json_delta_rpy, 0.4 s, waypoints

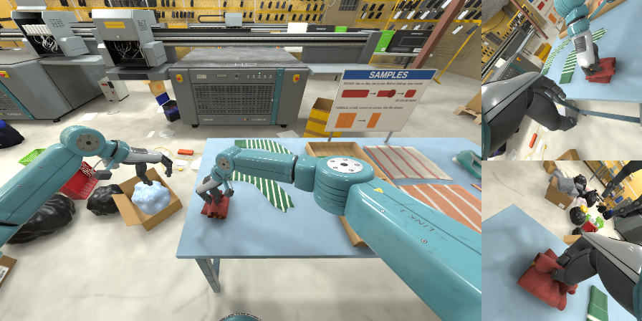R 494 106 861, -2 -14 -99, 12 98 -14, 4, tips 14 31 125, 21 50 126, 1 51 125. L 516 279 972, 0 0 -100, -68 73 0, 46, tips 15 -16 125, 21 -77 125, 5 -77 125. Base. Head 0 42. Camera 147 0 1383, 74 0 -67, 0 -100 0

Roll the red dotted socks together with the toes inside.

{"right": {"position": {"x": 0.2, "y": 3.6, "z": -0.2}, "grip": 0.00, "thumb": {"thumb_x": 2.0, "thumb_y": 8.9, "thumb_z": -3.0}, "index": {"index_x": 0.1, "index_y": 5.9, "index_z": 0.0}, "middle": {"middle_x": 2.0, "middle_y": 6.0, "middle_z": -1.0}}, "left": {"position": {"x": 0.0, "y": 0.1, "z": -0.1}, "index": {"index_x": 0.0, "index_y": -0.1, "index_z": 0.0}}, "base": {"forward": -0.1, "left": -0.1, "turn_left": 0.0}, "head": {"pan": 0.1, "tilt": -0.1}}
